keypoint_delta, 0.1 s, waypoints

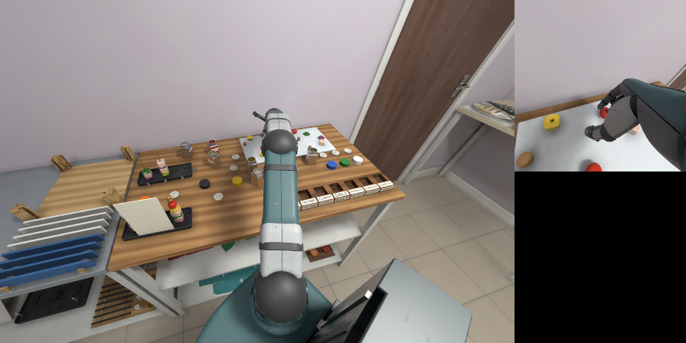R 45 592 923, -38 90 24, 54 0 84, 26, tips 15 18 125, 15 75 125, 6 44 74. Base. Head -42 44. Camera 1521, 0 69 72, 100 0 0

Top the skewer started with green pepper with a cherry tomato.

R527507511498498503506498509t500500500i500500500m500500500 B500500500 E501500
